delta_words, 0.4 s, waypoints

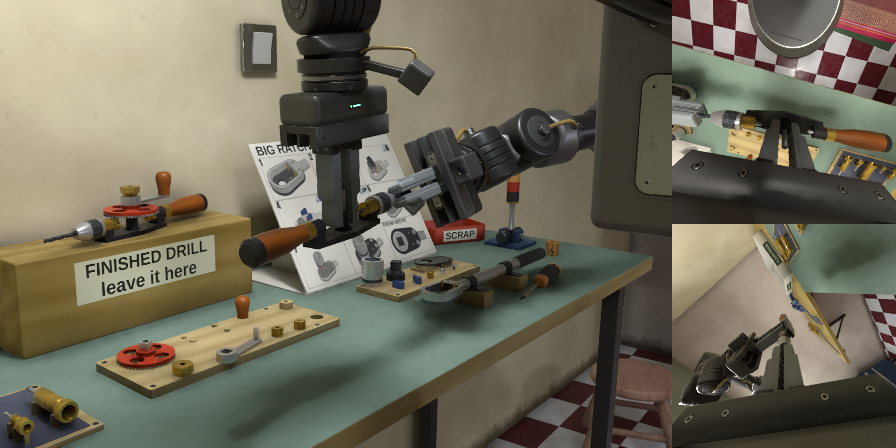R 75 129 788, -60 9 -80, 37 91 -17, 3. L 4 133 696, 5 100 6, -64 7 -77, 13. Camera 1033, 0 20 98, 100 0 0

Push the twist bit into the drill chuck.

R right 1 up 1 tipaway 0 open 11 L up 1 tipaway 0 close 7
